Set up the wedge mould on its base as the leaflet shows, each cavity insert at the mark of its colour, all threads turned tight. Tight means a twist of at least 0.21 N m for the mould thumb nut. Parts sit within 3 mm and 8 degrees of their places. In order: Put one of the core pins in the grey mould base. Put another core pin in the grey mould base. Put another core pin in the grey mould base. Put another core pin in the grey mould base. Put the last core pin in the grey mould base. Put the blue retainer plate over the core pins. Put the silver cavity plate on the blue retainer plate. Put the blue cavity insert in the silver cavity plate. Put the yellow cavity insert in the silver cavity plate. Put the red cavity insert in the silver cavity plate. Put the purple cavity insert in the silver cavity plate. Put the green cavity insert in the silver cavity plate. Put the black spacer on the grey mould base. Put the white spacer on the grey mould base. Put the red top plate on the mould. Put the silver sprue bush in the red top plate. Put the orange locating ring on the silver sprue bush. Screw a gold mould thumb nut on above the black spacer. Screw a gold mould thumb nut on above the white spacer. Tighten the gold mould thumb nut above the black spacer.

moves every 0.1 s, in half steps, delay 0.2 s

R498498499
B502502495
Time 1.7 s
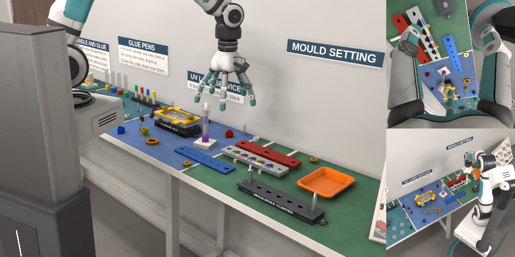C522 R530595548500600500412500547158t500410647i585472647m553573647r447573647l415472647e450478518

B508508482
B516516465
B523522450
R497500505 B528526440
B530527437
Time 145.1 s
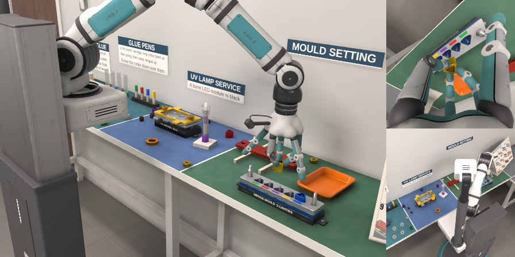C522 R570630498498600501573500568016t500486644i600467640m511513646r489512647l406470644e490509516

R508538489
R500516498
Rt500507496m482493490r518493490
hold
hold
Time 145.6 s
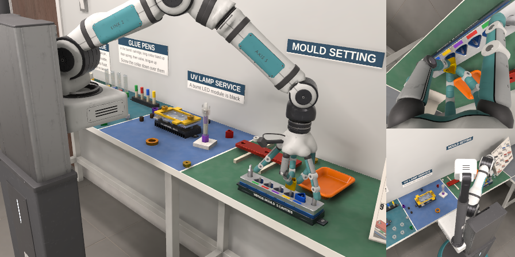C522 R575637493499600500573500569016t500486645i600467640m511513646r489512646l406470644e494516514

hold
Rm482493490r519493490
R495496503
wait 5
Rt500506497m481493490r520494490
hold
hold
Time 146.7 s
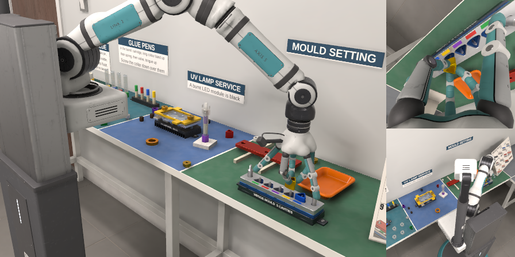C522 R574637494500600500573500569016t500486645i600467640m511513646r489512646l406470644e493516514

R496500499m481494491
R496504499500498498500r519494490
R496508497503496496500m481493490
R496508497
R496508499r519493490
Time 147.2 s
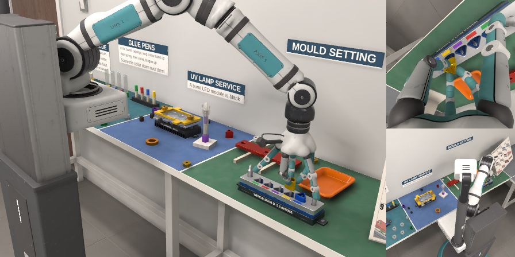C522 R574638493500600501572499569016t500485645i600467640m510514646r490512646l406470644e494516514

R498508502
R498508502
R498508500
R498508500
R498508500
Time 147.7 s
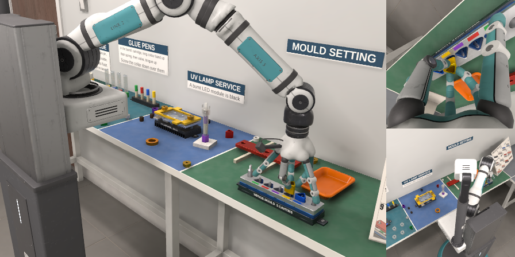C522 R574641493501600501572498570016t500485645i600467640m510514646r489512646l406470644e494518513

R498508500
R498508500t500506497
R496508499
R496508499m481492489
R498508502
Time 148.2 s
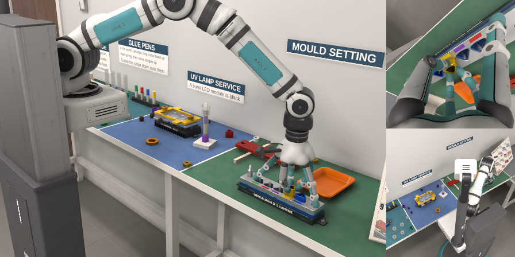C522 R574644493501600501572498570016t500485645i600467640m510514646r489512646l406470644e495519513

hold
hold
hold
Rt500504498m489495494r509493494
Rt500501499m498499499r502499499
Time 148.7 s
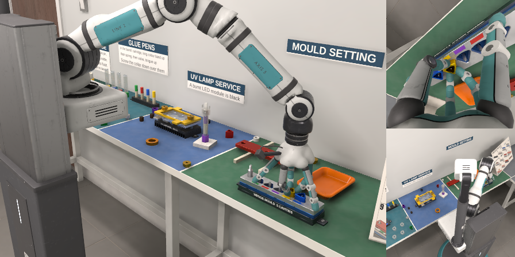C522 R574646493501600501572498570016t500485645i600467640m510514646r489512646l406470644e496520513

Rt500499500m500501500r500501500
Rm500501500
Rt500499500m500501500r501501500
Rt500499500r500501500
Rt500496499m502503499r498504499
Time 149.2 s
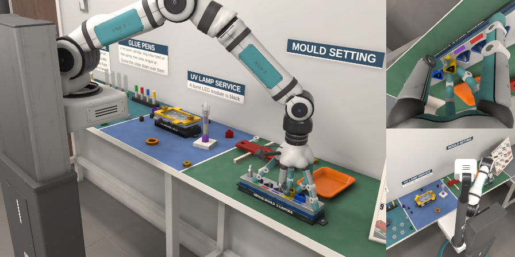C522 R574646493501600501572498570020t500483645i600467640m512515647r488513647l406470644e496520513

Rt500492500i506498496m504507499r496509499l491497494
Rt500492501m504506500r497507500l489496493
Ri510497492m502504501l489496492
R496492499l491497493
R496476499i507498494l492498493
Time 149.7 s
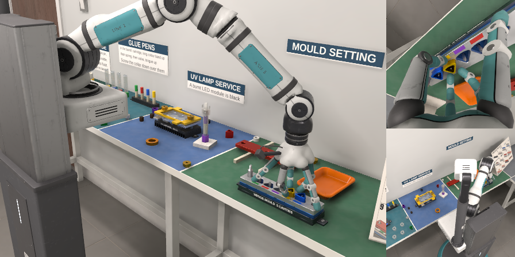C522 R574646493501600501572498570034t500475646i603466638m515520646r485520646l398467638e496520513

R498452500i504499496l493498494
R498424500i504499497
R497410504
R494410511
R491420529
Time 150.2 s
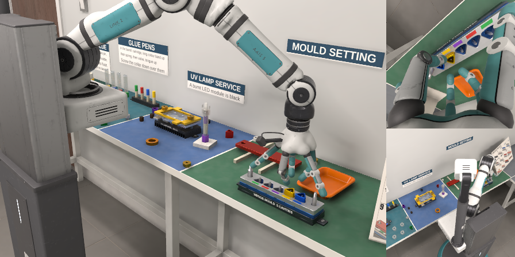C522 R574633493501600501572498570036t500474646i610464632m515521647r485521646l388464630e493514514

R483434562
R476452593
R470472613
R469488620
R469496622500500502500
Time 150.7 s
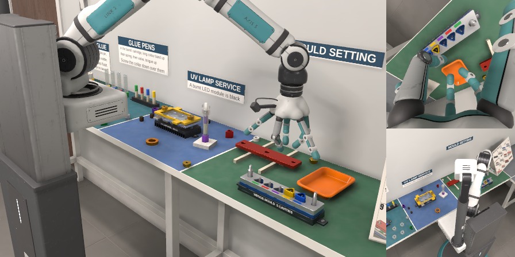C522 R570616510501600501572498570036t500474646i613464629m515521647r484521646l387464629e484501521

R469496622
R466498624500500500500
R466498624
R469498622
R469498622
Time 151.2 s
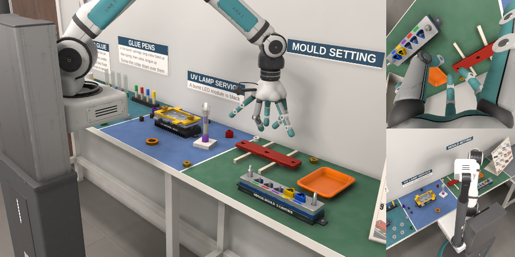C522 R561615547501600500572500570036t500474646i613464629m515521647r485521646l387464629e478494539

R467498622
R469498622500502502500
R469500622
R469506620502500500500
R472516617
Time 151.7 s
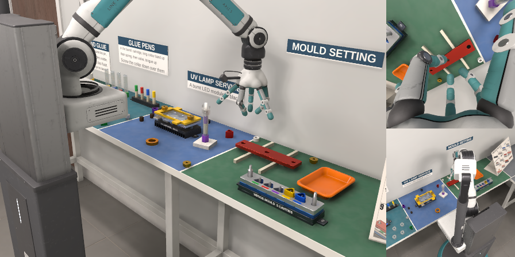C522 R553615582500600499572501569036t500474646i613464629m515521647r485521646l387464629e474494553

R474532603
R479552574
R489560543
R495560515
R500550502
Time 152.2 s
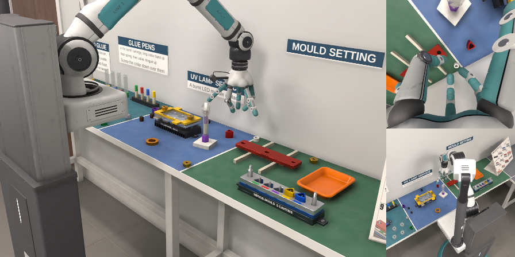C522 R547625605500600499572500569036t500474646i613464629m515521647r485521646l387464629e475499564

R498526498
R498504498500500500500
hold
hold
hold
